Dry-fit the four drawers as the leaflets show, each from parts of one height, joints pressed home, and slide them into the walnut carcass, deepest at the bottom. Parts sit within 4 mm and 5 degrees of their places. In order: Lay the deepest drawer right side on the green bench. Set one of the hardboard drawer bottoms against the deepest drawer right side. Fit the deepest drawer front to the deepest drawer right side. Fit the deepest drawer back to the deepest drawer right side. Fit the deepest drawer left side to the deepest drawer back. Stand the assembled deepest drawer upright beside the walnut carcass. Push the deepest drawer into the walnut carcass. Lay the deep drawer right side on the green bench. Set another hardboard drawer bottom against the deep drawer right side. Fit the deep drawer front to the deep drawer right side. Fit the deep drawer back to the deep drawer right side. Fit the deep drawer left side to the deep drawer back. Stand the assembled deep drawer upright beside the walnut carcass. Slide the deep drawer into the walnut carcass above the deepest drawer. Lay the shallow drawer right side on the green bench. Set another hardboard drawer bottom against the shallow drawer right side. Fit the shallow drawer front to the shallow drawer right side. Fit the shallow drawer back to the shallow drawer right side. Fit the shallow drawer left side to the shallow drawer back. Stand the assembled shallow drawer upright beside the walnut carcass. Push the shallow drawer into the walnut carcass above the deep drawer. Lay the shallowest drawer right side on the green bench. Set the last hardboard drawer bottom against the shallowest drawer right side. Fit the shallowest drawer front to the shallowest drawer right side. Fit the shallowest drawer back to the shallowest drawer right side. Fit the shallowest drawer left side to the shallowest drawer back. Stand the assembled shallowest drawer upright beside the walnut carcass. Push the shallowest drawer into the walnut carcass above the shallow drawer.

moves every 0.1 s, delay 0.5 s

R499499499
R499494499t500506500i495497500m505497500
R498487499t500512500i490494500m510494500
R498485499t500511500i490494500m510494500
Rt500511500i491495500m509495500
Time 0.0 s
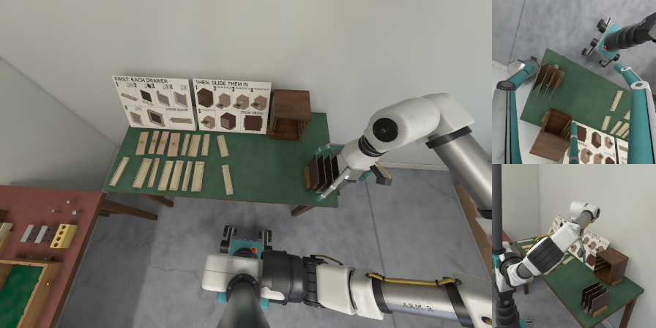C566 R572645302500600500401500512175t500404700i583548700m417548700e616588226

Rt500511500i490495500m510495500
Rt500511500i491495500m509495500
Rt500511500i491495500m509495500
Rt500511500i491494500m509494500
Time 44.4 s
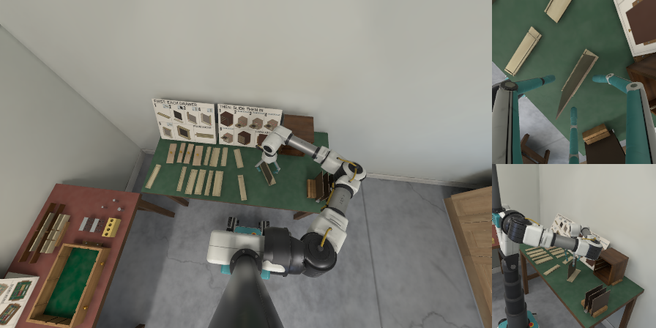C567 R532760358503600499593497537087t500450699i543525699m457525699e607680315

R453514532501511501500
R455527531501512501500
R457534530501511501500
R459538528501510501500
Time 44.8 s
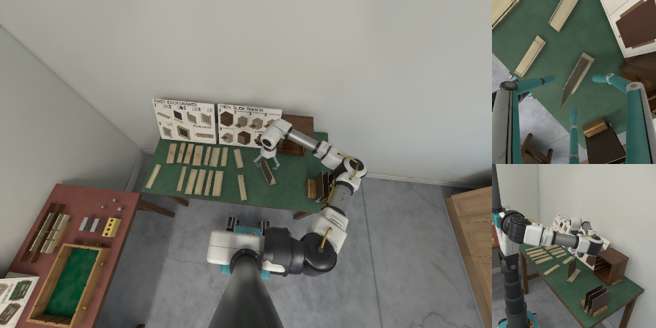C566 R527749362503600499595497532087t500450699i543525699m457525699e602675320

R459539528502510501500
R460541527502510501500
R460541527502510501500
R461542527502510501500
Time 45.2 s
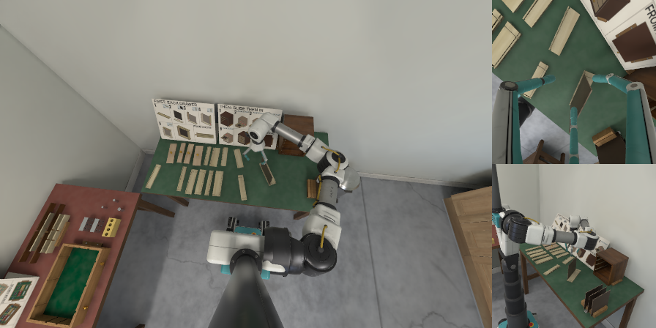C567 R512756373502600499598498519087t500450699i543525699m457525699e586679328

R463540525501509501500
R469534521501507501500
R477526515502506501500
R486514509
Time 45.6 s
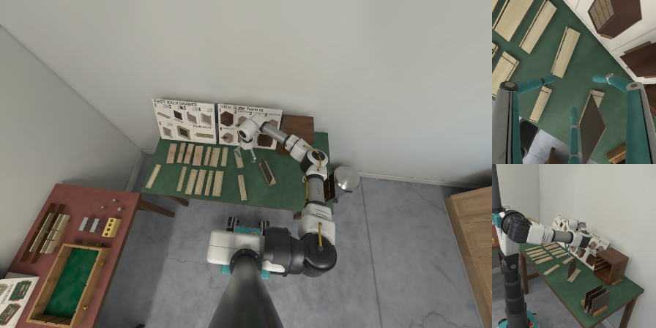C567 R499770383501600499600499507087t500450699i543525699m457525699e569685331

hold
R498501501501500500500
hold
R499499499
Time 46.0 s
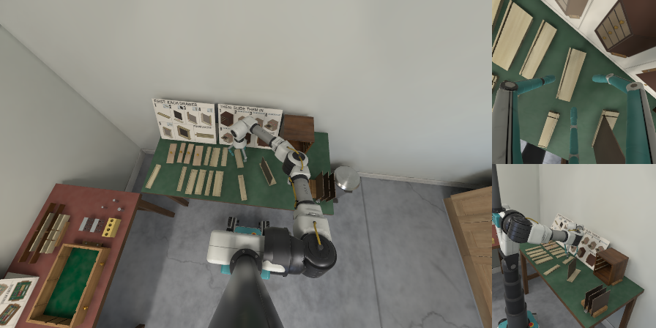C567 R488782390500600499600500498087t500450699i543525699m457525699e552690331

hold
B500503500
B500512500
B500525500
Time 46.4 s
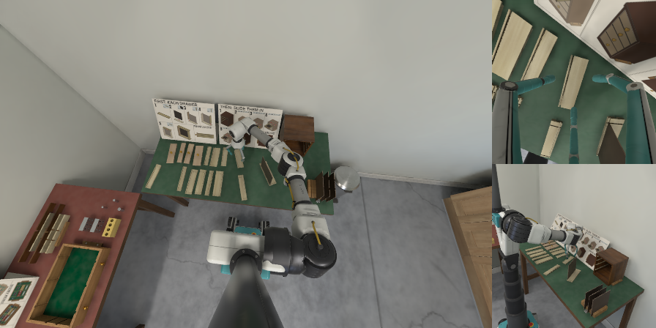C567 R487784392500600500600500497087t500450699i543525699m457525699e550691331

B500537500
B500548500
B500556500
B500561501
B499564501
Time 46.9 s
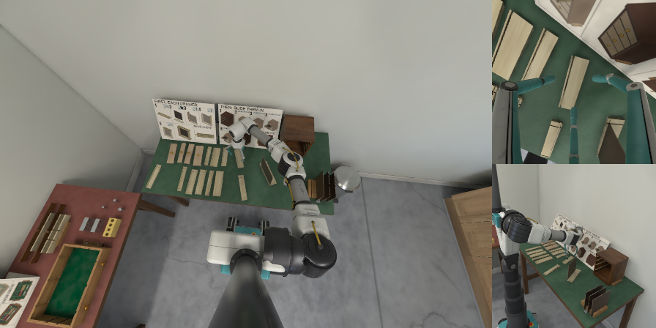C567 R484784392499600500600501497087t500450699i543525699m457525699e544691332

B499564500
B500563500
B500559501
B500554501
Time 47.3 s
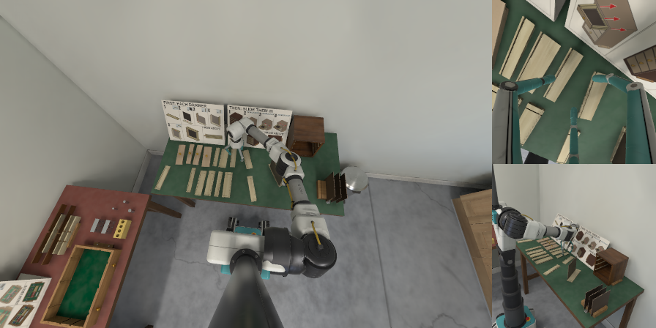C567 R483784392500600500600500497087t500450699i543525699m457525699e540690332

B500545500
B500536500
B500524500
B500512500
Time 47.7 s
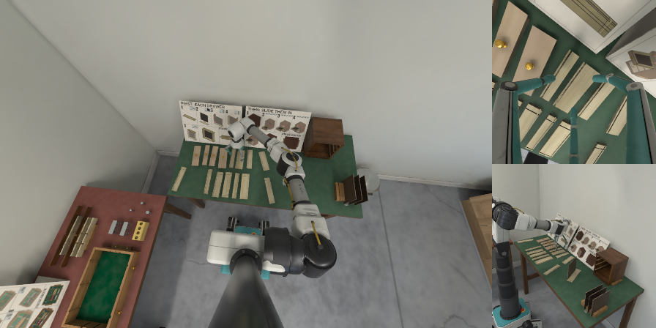C567 R486784392500600500600500497087t500450699i543525699m457525699e546691331

hold
hold
hold
hold
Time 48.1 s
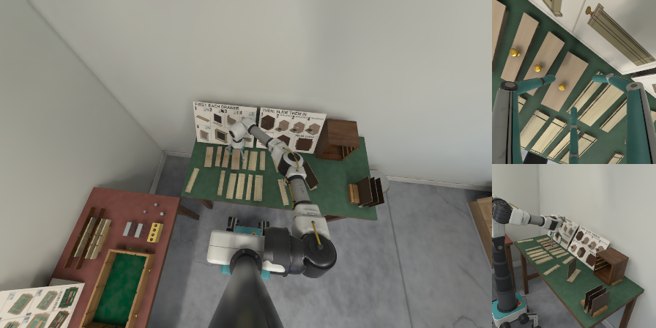C567 R489784391501600500600499497087t500450699i543525699m457525699e553691331

hold
hold
hold
hold
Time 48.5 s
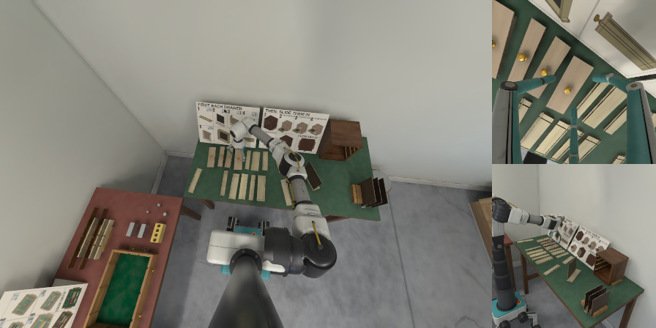C567 R488784391500600500600500497087t500450699i543525699m457525699e552691331

hold
R502508500
R505516500
R505521500
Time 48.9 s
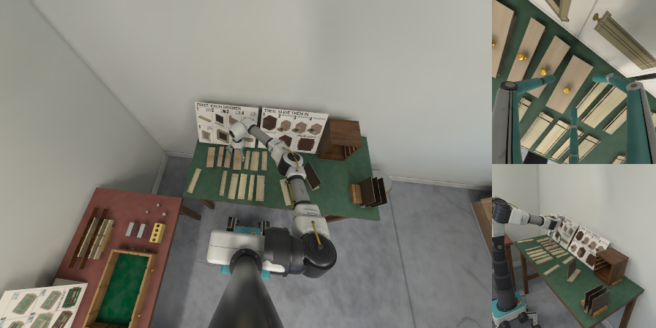C567 R487784391500600500600500497087t500450699i543525699m457525699e550691331

R503520500
R501518499
R500516499
R500510499
